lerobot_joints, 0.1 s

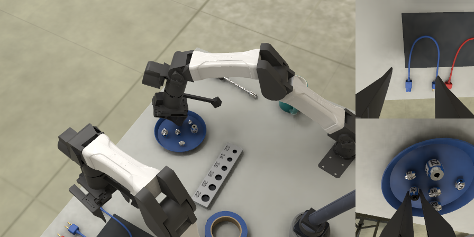R joints 28 52 50 64 85 -19, 501 -68 24, 17 18 -97, -74 68 0, 17. L joints 2 26 73 82 92 -3, 398 298 119, -2 3 -100, 8 100 3, 75. Camera -162 613 1282, 43 -43 -80, -76 -65 -6
{"right_j1.pos": 27.8, "right_j2.pos": 52.4, "right_j3.pos": 50.0, "right_j4.pos": 64.1, "right_j5.pos": 85.3, "right_j6.pos": -19.1, "right_grip.pos": 22, "left_j1.pos": 1.6, "left_j2.pos": 26.0, "left_j3.pos": 73.2, "left_j4.pos": 81.9, "left_j5.pos": 91.5, "left_j6.pos": -3.0, "left_grip.pos": 100}

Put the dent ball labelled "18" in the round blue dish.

{"right_j1.pos": 27.9, "right_j2.pos": 52.0, "right_j3.pos": 51.3, "right_j4.pos": 63.1, "right_j5.pos": 85.3, "right_j6.pos": -19.1, "right_grip.pos": 36, "left_j1.pos": 1.6, "left_j2.pos": 26.0, "left_j3.pos": 73.2, "left_j4.pos": 81.9, "left_j5.pos": 91.5, "left_j6.pos": -3.0, "left_grip.pos": 100}
